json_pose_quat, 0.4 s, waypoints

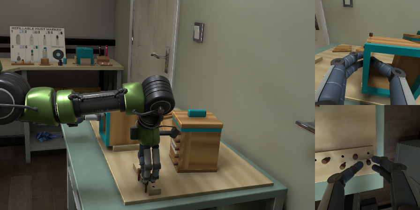R 611 -300 862, -1 -13 -99, -5 -99 13, 18, tips 0 -18 145, 12 17 147, -12 17 147. L 590 95 913, 100 8 0, 8 -100 -2, 5, tips 0 11 143, 12 -11 145, -12 -11 145. Base. Camera 312 -1055 1296, 37 89 -28, 93 -37 6
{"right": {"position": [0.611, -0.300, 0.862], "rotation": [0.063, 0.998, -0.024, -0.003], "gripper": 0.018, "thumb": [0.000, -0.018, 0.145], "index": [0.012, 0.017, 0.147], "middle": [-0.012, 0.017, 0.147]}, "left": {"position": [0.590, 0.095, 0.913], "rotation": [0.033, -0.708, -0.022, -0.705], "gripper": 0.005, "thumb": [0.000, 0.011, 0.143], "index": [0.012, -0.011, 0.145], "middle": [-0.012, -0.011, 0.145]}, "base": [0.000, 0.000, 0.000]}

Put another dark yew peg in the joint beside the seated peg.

{"right": {"position": [0.611, -0.299, 0.850], "rotation": [0.063, 0.998, -0.024, -0.002], "gripper": 0.004, "thumb": [0.000, -0.012, 0.146], "index": [0.012, 0.010, 0.147], "middle": [-0.012, 0.011, 0.147]}, "left": {"gripper": 0.000, "thumb": [0.000, -0.005, 0.136], "index": [0.012, 0.007, 0.136], "middle": [-0.012, 0.006, 0.137]}}
